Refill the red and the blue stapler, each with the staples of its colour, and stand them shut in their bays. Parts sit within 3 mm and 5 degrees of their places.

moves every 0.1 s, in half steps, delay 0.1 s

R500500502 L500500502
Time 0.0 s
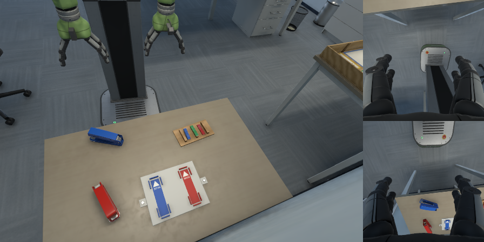C554 R425613399500600500597500525126t518426647i518574647m482574647r482426647e389577461 L496613425500600500403500475126t518574647i518426647m482426647r482574647e481576496

B502502499
B508508498
R500498500 B516516496
B525524494
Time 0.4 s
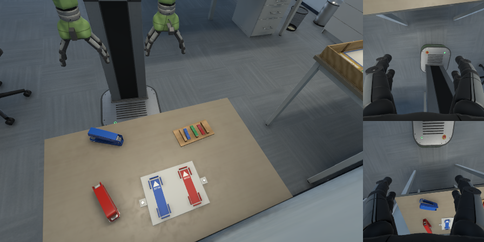C554 R426612399500600500597500525126t518426647i518574647m482574647r482426647e390577461 L497612424500600500403500475126t518574647i518426647m482426647r482574647e482576495

L510504495 B533531493
B539538491
B544543490
B547546489
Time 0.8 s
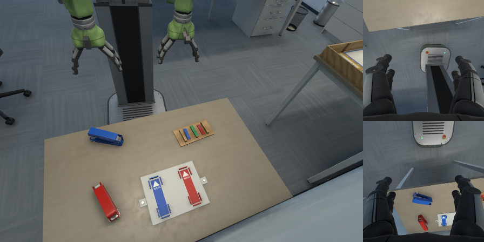C554 R441612388500600500597500523126t518426647i518574647m482574647r482426647e404577452 L513612412500600500403500477126t518574647i518426647m482426647r482574647e497576485

B549547488
B550547488
B549547488
B547545489
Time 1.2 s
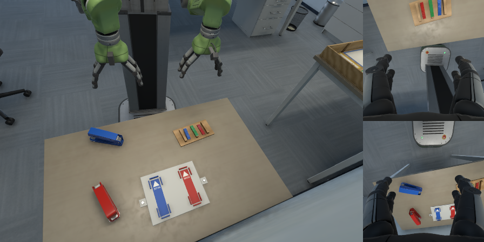C554 R462612373500600500598500519126t518426647i518574647m482574647r482426647e426577438 L534613394500600500402500481126t518574647i518426647m482426647r482574647e521576468

B543542490
B538537491
B531530492
B524523494
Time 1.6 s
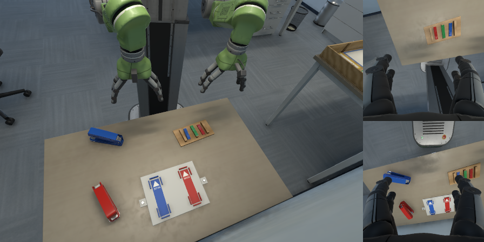C554 R480613358500600500599500516126t518426647i518574647m482574647r482426647e446577425 L552613378499600500401500484126t518574647i518426647m482426647r482574647e541576452

B516515496
B507507498
hold
hold
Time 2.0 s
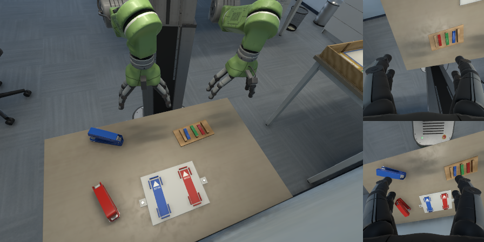C554 R485613354500600500599500515126t518426647i518574647m482574647r482426647e454577420 L557613373500600500401500485126t518574647i518426647m482426647r482574647e549576445

B500500500
hold
hold
hold
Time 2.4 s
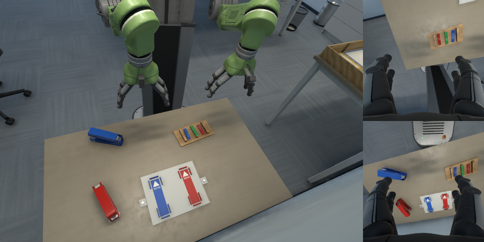C554 R484612355500600500599500515126t518426647i518574647m482574647r482426647e454577420 L556612374500600500401500485126t518574647i518426647m482426647r482574647e549576445

hold
hold
hold
hold
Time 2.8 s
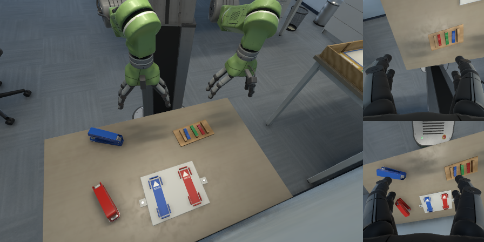C554 R484613354500600500599500515126t518426647i518574647m482574647r482426647e454577420 L557613373500600500401500485126t518574647i518426647m482426647r482574647e549576445

hold
R494506494500514500500t500504500i500496500m500496500r500504500 L491508485500482502500t500495500i500505500m500505500r500495500
R485514487500530500500t500510500i500490500m500490500r500510500 L478518468500462504500t500490500i500510500m500510500r500490500
R473522480500548500500t500512500i500488500m500488500r500511500 L461536453499440508500t500488500i500512500m500512500r500488500
